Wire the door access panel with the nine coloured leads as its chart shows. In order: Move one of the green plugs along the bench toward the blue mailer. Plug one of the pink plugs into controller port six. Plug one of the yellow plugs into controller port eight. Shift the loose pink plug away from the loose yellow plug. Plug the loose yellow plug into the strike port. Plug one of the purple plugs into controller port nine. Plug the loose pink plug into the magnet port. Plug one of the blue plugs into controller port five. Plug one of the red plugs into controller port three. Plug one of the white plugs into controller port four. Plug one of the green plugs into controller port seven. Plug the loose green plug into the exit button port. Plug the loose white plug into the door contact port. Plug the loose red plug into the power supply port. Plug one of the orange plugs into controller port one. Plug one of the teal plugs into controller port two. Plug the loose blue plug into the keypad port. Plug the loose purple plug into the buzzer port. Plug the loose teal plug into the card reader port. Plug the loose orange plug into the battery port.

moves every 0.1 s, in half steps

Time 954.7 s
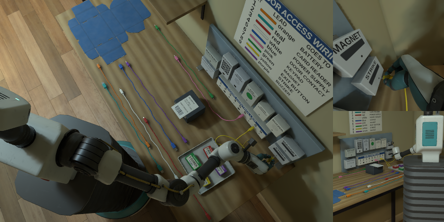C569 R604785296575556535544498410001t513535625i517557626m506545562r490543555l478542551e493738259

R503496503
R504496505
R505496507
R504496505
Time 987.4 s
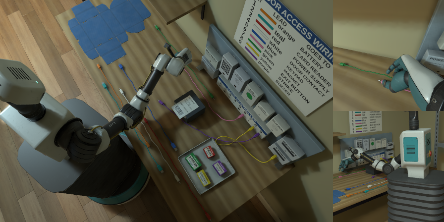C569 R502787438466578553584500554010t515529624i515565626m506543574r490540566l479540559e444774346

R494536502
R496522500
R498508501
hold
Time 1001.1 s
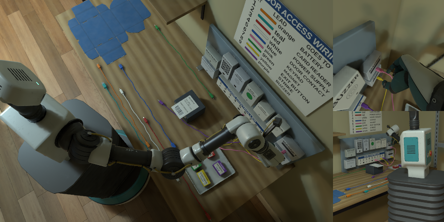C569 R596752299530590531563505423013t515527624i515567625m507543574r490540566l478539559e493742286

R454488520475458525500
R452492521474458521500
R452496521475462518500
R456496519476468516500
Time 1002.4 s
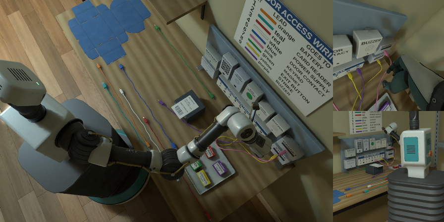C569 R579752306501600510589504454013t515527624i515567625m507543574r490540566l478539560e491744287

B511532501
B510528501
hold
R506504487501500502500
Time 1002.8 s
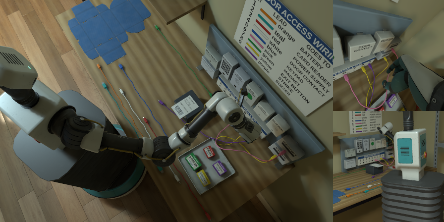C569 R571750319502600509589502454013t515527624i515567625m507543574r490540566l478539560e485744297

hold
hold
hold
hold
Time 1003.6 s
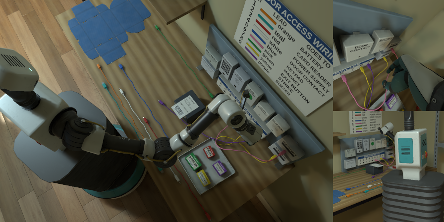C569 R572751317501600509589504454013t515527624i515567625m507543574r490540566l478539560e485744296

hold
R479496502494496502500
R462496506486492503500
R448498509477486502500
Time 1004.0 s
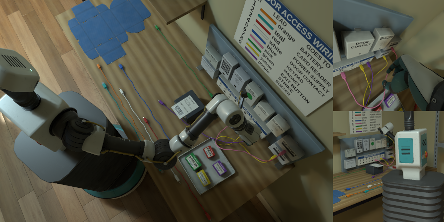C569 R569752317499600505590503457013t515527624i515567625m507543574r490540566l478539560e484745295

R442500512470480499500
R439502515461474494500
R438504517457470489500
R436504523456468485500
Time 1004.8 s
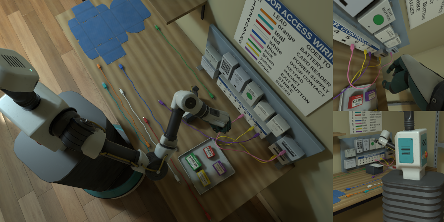C569 R544753322526586456596472502013t515527624i515567625m507543574r490540566l478539560e473761285

R383512519461466483500
R376522511466468490500
R376534501470472499500
R386554488472478511500
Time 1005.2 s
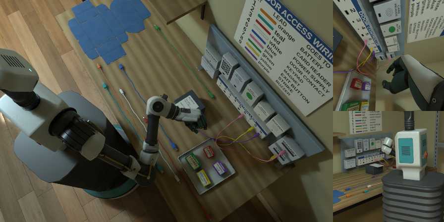C569 R521757323545570444589468531013t515527624i515567625m507543574r490540566l478539560e458774280

R398572481474486521500
R414590477478494528500
R427598479483498528500
R441594486488494524500
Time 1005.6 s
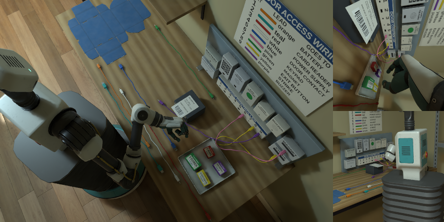C569 R503774318538568437590487541013t515527624i515567625m507543574r490540566l478539560e437785278

R450582493493488520500
R461566498499484515500
R470548501502482510500
R479532502500486506500
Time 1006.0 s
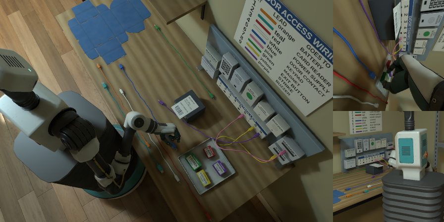C569 R495788317537570439586498550013t515527624i515567625m507543574r490540566l478539560e423787272

R484520504501490504500
R491510505
R497502503501498502500
hold
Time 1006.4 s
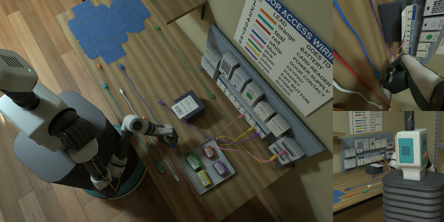C569 R493791317538571441584500554013t515527624i515567625m507543574r490540566l478539560e419786269

hold
hold
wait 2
R500498506
hold
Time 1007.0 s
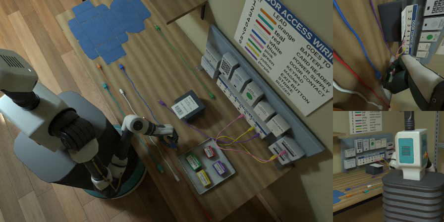C569 R494791317538571441584500554013t515527624i515567625m507543574r490540566l478539560e420786269

hold
R499498503
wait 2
R496506501
R494514502
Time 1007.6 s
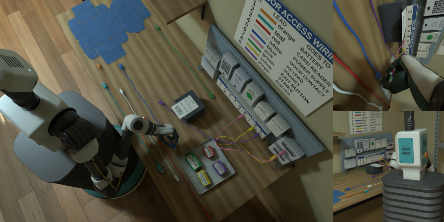C569 R494792318538571441584500554013t515527624i515567625m507543574r490540566l478539560e419786270

R494520502
R497522503
R497522503
R499518503
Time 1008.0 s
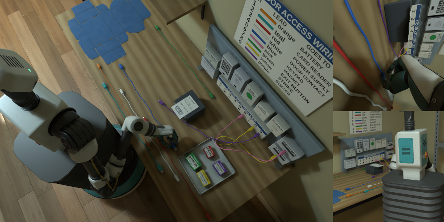C569 R493797318538571441584500554013t515527624i515567625m507543574r490540566l478539560e415787270

R499512503
R499508503
hold
hold
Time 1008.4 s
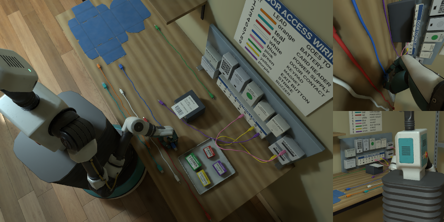C569 R493799318538571441584500554013t515527624i515567625m507543574r490540566l478539560e414787270

Rt500503499i500496499l501500499
Rt501508498i501492498m500500497r500500497l501500497
Rt501507499i501493499
Rm500500497r500500497
Rm500500497r500500497l501500497
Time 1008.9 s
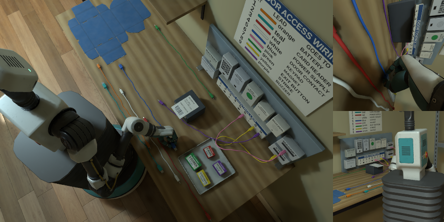C569 R493799318538571441584500554005t515532623i516562624m507543571r490540563l479539557e414787270

Rt501504499i501495499m500500497
Rm500500497r500500497
Rt501507499i501493498m500500497r500501497l500500498
R498496501t501510497i502489496m500500497l500500498
R499484503t502518494i503482493m500500497r500501498l500501498
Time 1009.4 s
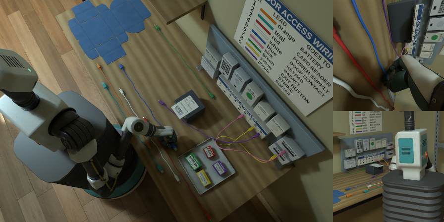C569 R493799318538571441584500554004t515533623i516561624m507543566r490541559l479539553e414787270

R501466504497502499500m500500497r500501498
R508444505494504496500t501509497i501491497m500501498r500501498l500501499
R516428507489506494500t500508498m500501498l500501499
R526410505486512491500r500501499l500501499
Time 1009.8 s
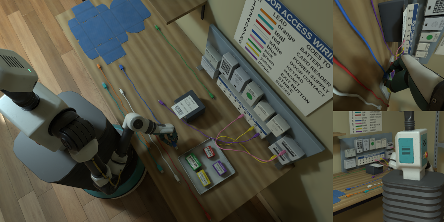C569 R495789318539568437585500552004t515533623i516561624m507544563r490542557l479541552e419789275

R527402504488514492500m500501499
R508414514499506498500t501510497r499501499l500501499
R482440526509496507500
R470466529513488510500
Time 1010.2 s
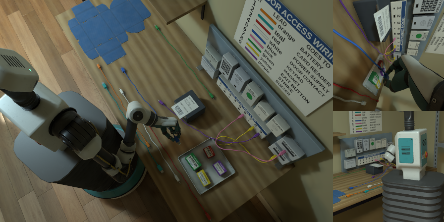C569 R497773320537567435587500549005t515533623i516560624m507545562r490543556l478542551e430791289

R474482523509486507500
R483492513505490502500
hold
hold
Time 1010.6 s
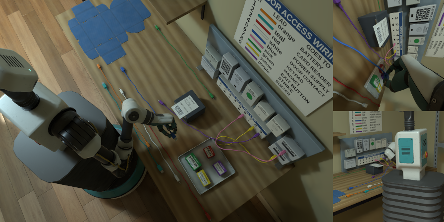C569 R493771323539571441584500554005t515533623i516560624m507545562r490543556l478542551e429792293

hold
R499498503
B500499500
B498495498
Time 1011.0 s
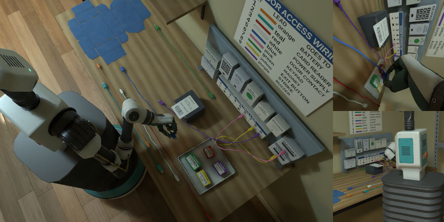C569 R494771323539570441584500554005t515533623i516560624m507545562r490543556l478542551e429792292

B497489496
B495482495
B493476493
B491470491
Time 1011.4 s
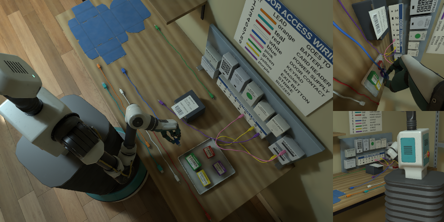C569 R499772314538570440585500553005t515533623i516560624m507545562r490543556l478542551e433792285

B490466490
B489462489
Rt502510497 B487459488
B486456487
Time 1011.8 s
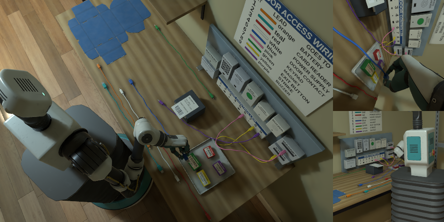C569 R508772296536570439587500550005t515533623i516560624m507545562r490543556l478542551e441792270

B486455486
B486453486
B486454486
B486454486
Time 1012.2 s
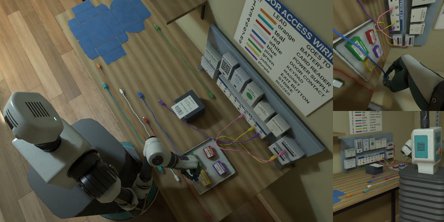C569 R518772273533571437589500546005t516533623i516560624m507545562r490543556l478542551e450792251

B487456486
B488459488
B489462489
B490465490
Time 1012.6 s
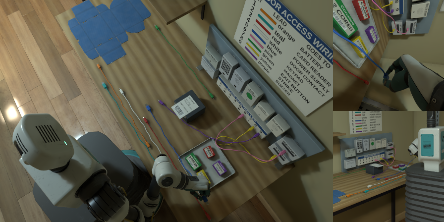C569 R527772254531570436590500543005t516533623i516560624m507545562r490543556l478542551e457792234

B491470491
B493476492
B494482494
B496488496
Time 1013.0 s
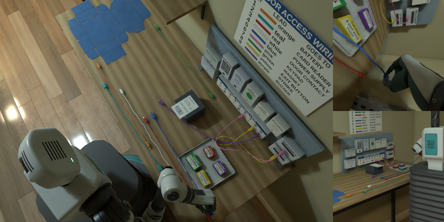C569 R531772242529571436591500541005t516533623i516560624m507545562r490543556l478542551e461792223

B498494499
hold
hold
hold
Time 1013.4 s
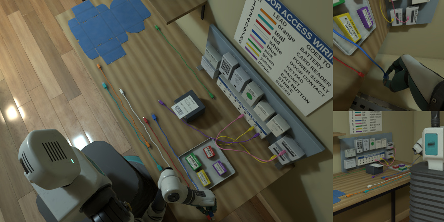C569 R531771242530570435591500541005t516533623i516560624m507545562r490543556l478542551e462792222

hold
hold
R503500518503494503500
R507502540505488507500
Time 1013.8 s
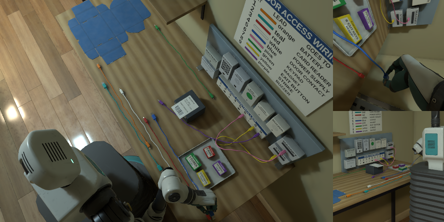C569 R532772244530572437590500543005t516533623i516560624m507545562r490543556l478542551e462792222

R516502564507480508500
R526500580509470507500
R537498595508456505500
R541498602507446502500t502512496i501490497
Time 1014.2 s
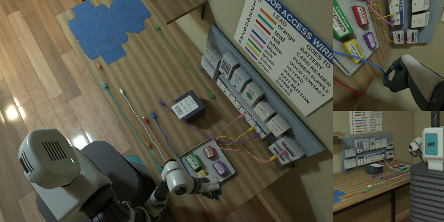C569 R538773261540576449577502564005t516533623i516560624m507545562r490543556l478542551e464794236

R540500598504440499500t502515495i501488496
R532502584501440497500t503518494i502485495
R527500569497438497500t503520493i503482493
R523498555493440498500t503522492i504479492
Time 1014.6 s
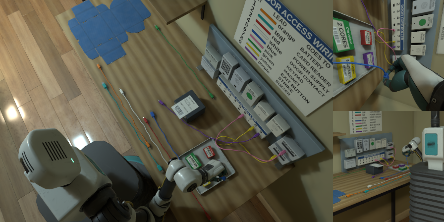C569 R546773278558575469545502590003t516535623i516561625m507545562r490543556l478542551e469792236

R525496548489440504500t503523490i505476490
R531492548487442511500
R549484560488446520500t503524490i505475490
R560474578491450527500t502524490
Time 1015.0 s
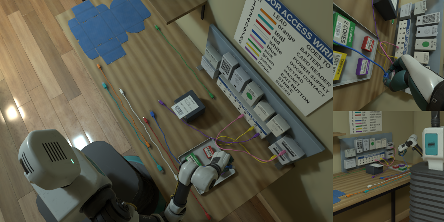C569 R555772289560579486507513599003t516535623i515561625m507545562r490543556l478542551e487784227

R546476602500456528500
R518484619509462524500
R487496627513466517500
R467502626514468509500
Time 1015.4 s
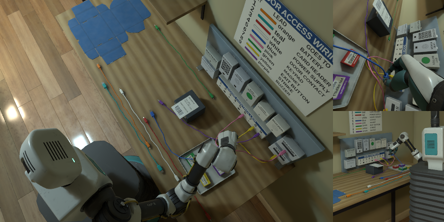C569 R557770313548587504479507598003t516535623i515561625m507545562r490543556l478542551e496778250

R455506622514470503500t502521492i504478491
R456506620516470496500t501517494i503481493
R477506612514466482500t502520492i504478491
R502510600516464468500t502523490i505476489
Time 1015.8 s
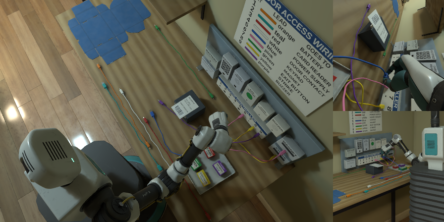C569 R551772338551583523458500591003t516535623i515561625m507545562r490543556l478542551e487777270

R529516585516470468500t502524490i505475489
R544522571514480475500
R547520548509488486500
R543518533507494491500
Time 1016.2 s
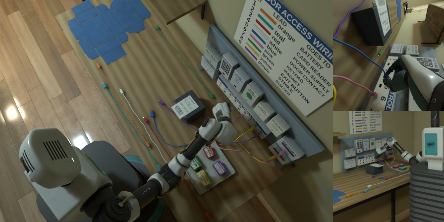C569 R560777352558573537446500584003t516535623i515561625m507545562r490543556l478542551e488774275

R531512518504498494500
R519506510t502521491i504478491
R508500503501500497500t501519493i503481493
Rt500510497i502489497r500501499
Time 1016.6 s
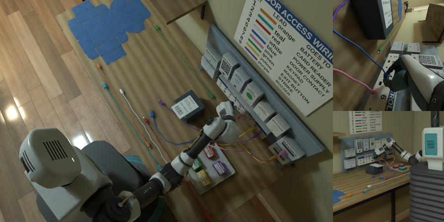C569 R564778354559571539446500584003t515535623i515561625m507545562r490543556l478542551e490772276

Rt500509497
hold
hold
hold
hold
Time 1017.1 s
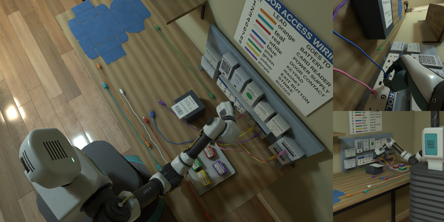C569 R564778354559571539446500584004t515534623i516561625m507545562r490543555l478542551e490772276

R495496498
hold
hold
hold
R501506497501500502500
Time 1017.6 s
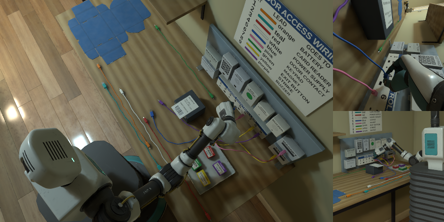C569 R563778353559571538446500584004t515534623i516561625m507545562r490543555l478542551e490773275

R505516496
R507522495501502504500
R506518498
R506514498503500501500
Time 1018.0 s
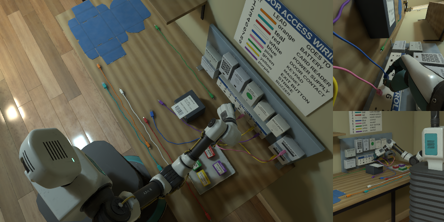C569 R565783353558572539446498584004t515534623i516561625m507545562r490543555l478542551e491773274

R504512499503500501500
R504510499
R503506501
R503502501500500500500
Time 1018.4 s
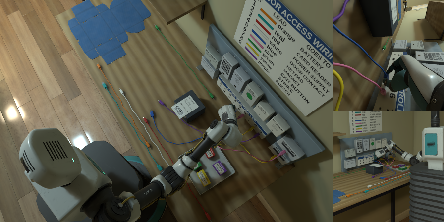C569 R566785353558572539446497584004t515534623i516561625m507545562r490543555l478542551e491773273

R503500503
R503498503
R504496505
R504496505
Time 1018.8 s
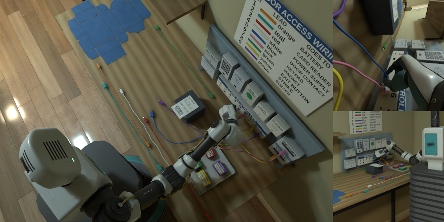C569 R568786353557572539446497584004t515534623i516561625m507545562r490543555l478542551e492772273

R505494507
R504494505500498500500
R506494504497496499500
R508496503497496497500t502511497i502487496
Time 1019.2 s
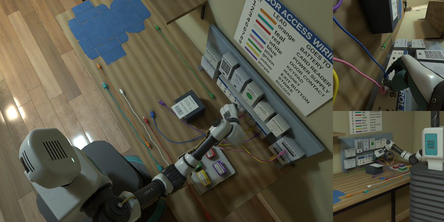C569 R569786354557572540445497584004t515534623i516561625m507545562r490543555l478542551e493770274

R508496505497496497500t501514495i502484494
Rt501517494i503482493
Rt501520493i503480492
Rt502522491i504478490
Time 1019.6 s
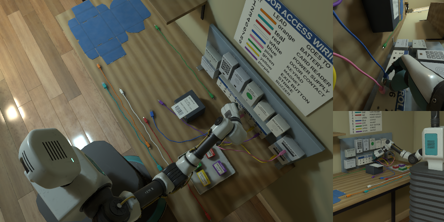C569 R570786355557572540444499583004t516534623i516560625m507545562r490543555l478542551e494769275

Rt502525490i504475489
hold
R501496502499498498500t502530486i504470485
R506496504499496498500t503532485i506469484
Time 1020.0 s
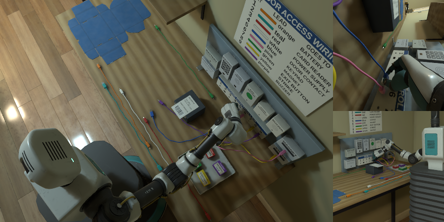C569 R570786355557572540443499582003t516534624i516560625m507545562r490543555l478542551e495769275

R508496505497496499500
R511496506497496497500
R513496506497494497500
R514496508499494496500
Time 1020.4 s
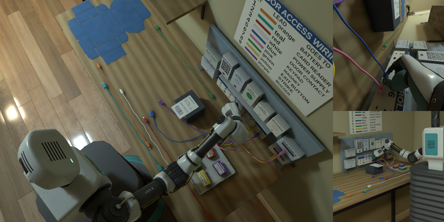C569 R570785355556573540440501580003t518535623i516560625m507545562r490543555l478542551e496766276

R516496509499496496500
R516496509497496497500
R513494506499496496500
hold
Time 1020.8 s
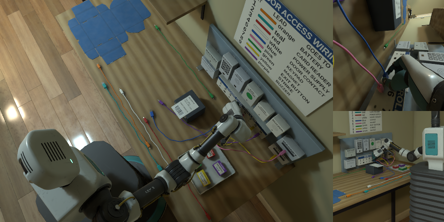C569 R572785356555573541437503578003t519535623i516560625m507545562r490543555l478542551e498764278

R513496506
hold
hold
R508496503
R503496501
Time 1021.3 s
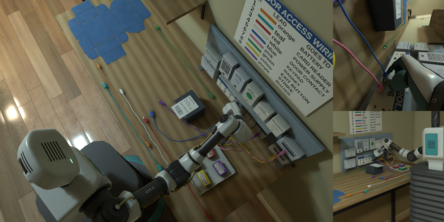C569 R571785356555572542437503578002t519535623i516560625m507545562r490543555l478542551e498764277

R497496499
R492496497500500500500
hold
hold
